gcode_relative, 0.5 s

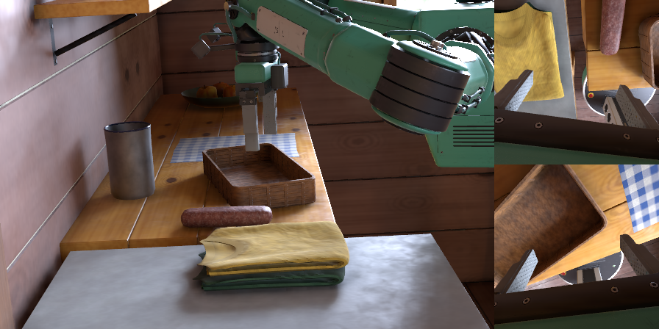R 502 -12 955, 0 0 -100, 0 -100 0, 110. L 383 407 976, 0 0 -100, 0 -100 0, 110. Base. Camera 48 1664 1261, 27 -93 -25, -96 -26 -6

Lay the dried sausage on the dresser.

T1 G91 G1 X-0.7 Y-0.2 Z0.4 A0.1 B0.0 C0.0 S110.0
T2 G91 G1 X-0.6 Y-0.2 Z0.3 A0.1 B0.0 C0.0 S110.0
M100 (base) 15.2 -53.4 -1.5
